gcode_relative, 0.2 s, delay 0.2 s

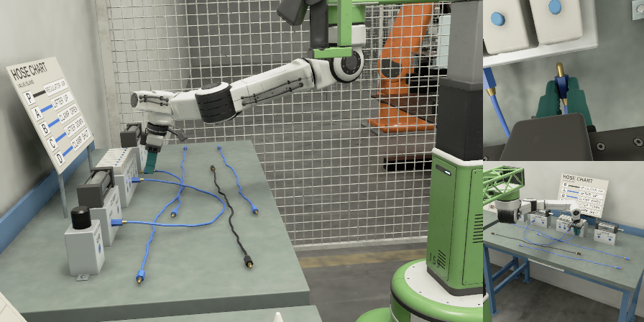R 897 -225 53, 26 -2 -96, -6 -100 0, 14. Base. Camera 778 1366 503, -11 -96 -27, -99 13 -4

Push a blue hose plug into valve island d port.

G91 G1 X7.6 Y-0.9 Z-0.1 A0.0 B0.0 C0.0 S0.0
